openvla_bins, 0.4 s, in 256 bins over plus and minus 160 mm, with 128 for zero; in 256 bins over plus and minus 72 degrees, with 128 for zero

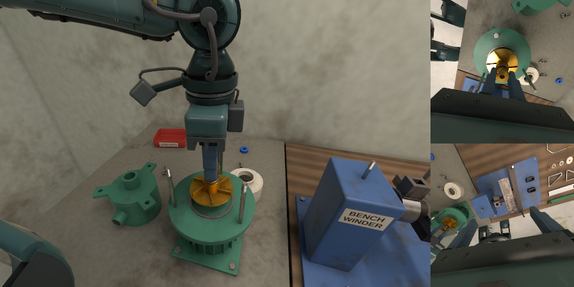R 329 -86 190, 0 82 57, 93 20 -30, 110. L -6 38 315, 1 82 57, 9 -57 82, 24. Base. Head 21 34. Camera 418, 0 -82 -57

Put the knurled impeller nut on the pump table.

128 128 128 128 128 128 255 128 110 119 128 132 131 0 128 128 128 128 128
